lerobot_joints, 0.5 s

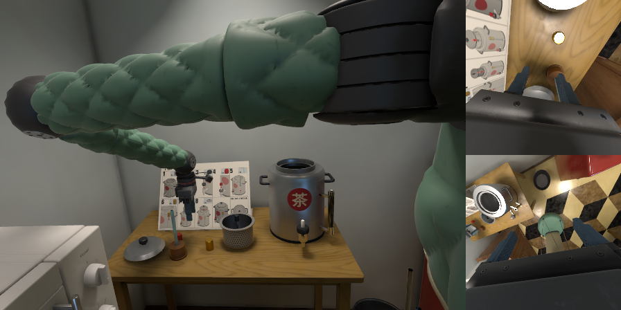R joints 119 29 -92 101 -63 96 -107, 687 1 704, 0 0 -100, 0 -100 0, 110. L joints 86 89 -114 98 86 -62 -66, 560 744 141, 0 0 -100, -97 -23 0, 54. Torso joints 800. Base. Camera -262 317 595, 93 27 -25, 26 -96 -8
{"right_j1.pos": 118.6, "right_j2.pos": 28.6, "right_j3.pos": -92.1, "right_j4.pos": 101.0, "right_j5.pos": -63.3, "right_j6.pos": 96.3, "right_j7.pos": -106.6, "right_grip.pos": 100, "left_j1.pos": 86.0, "left_j2.pos": 89.0, "left_j3.pos": -114.1, "left_j4.pos": 98.2, "left_j5.pos": 85.5, "left_j6.pos": -61.9, "left_j7.pos": -66.5, "left_grip.pos": 49, "t1.pos": 800.1, "forward.pos": 0.0, "left.pos": 0.0, "turn_left.pos": 0.0}

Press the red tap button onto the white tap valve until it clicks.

{"right_j1.pos": 118.5, "right_j2.pos": 28.8, "right_j3.pos": -92.2, "right_j4.pos": 101.4, "right_j5.pos": -63.4, "right_j6.pos": 96.1, "right_j7.pos": -106.4, "right_grip.pos": 100, "left_j1.pos": 84.1, "left_j2.pos": 81.2, "left_j3.pos": -121.6, "left_j4.pos": 81.1, "left_j5.pos": 95.7, "left_j6.pos": -52.3, "left_j7.pos": -67.7, "left_grip.pos": 49, "t1.pos": 803.2, "forward.pos": 0.0, "left.pos": 0.0, "turn_left.pos": 0.0}
